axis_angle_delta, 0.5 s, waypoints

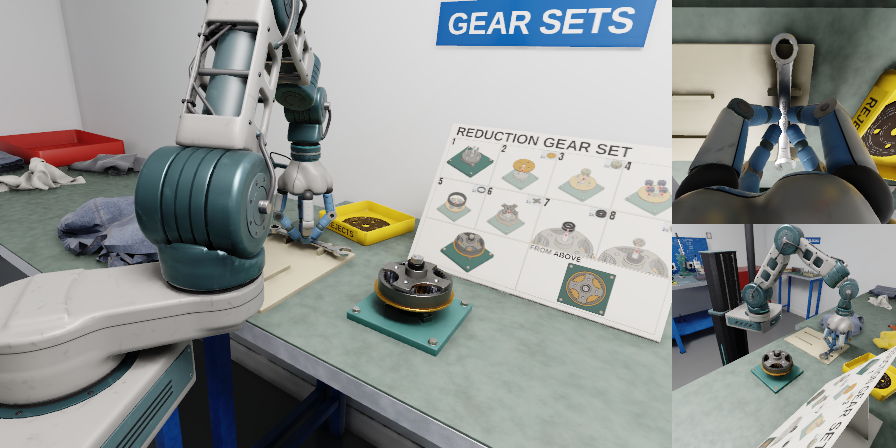R 544 -138 37, 0 0 -100, 35 -94 0, 16, tips 0 -18 155, 18 0 155, 0 18 156, -18 0 156. Base. Camera -241 -349 371, 92 17 -36, 20 -98 4

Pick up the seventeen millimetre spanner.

position: -0.1 0.0 2.7; rotation: 0.54 0.82 0.19 0.1; gripper: 0.1; thumb: 0.0 0.6 -0.3; index: -1.2 0.0 -0.5; middle: 0.0 -1.2 -0.6; ring: 1.3 0.0 -0.6
base: 0.0 0.0 0.0
